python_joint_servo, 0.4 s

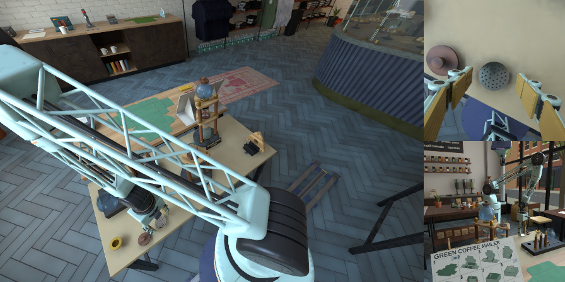R joints -34 59 143 0 -23 12, 396 243 764, 0 0 -100, 38 -93 0, 84. Torso joints 234. Base. Camera 43 163 1661, 53 -40 -75, -60 -80 0
arm.servo_j([-0.586, 1.038, 2.504, -0.004, -0.396, 0.203])
arm.gripper.move(0.084)
torso.move(0.234)
base.move(0.000, 0.000, 0.000)

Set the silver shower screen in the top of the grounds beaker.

arm.servo_j([-0.586, 1.061, 2.495, -0.004, -0.412, 0.203])
